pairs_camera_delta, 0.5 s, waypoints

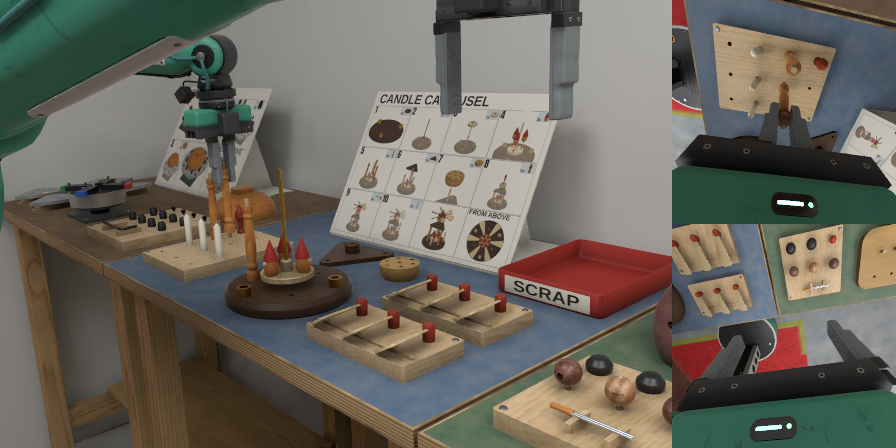R 147 -107 632, 6 97 24, 62 16 -77, 110. L -199 -86 1271, 6 97 25, 78 -20 59, 15. Base. Camera 362, -6 -97 -24

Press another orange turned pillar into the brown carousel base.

R: position x=+0 y=+0 z=-1 | L: position x=-38 y=-60 z=-106 rotation rx=+0.0 ry=+4.4 rz=+1.4 grip=-15 | base forward=+0 left=+0 turn_left=+0.0
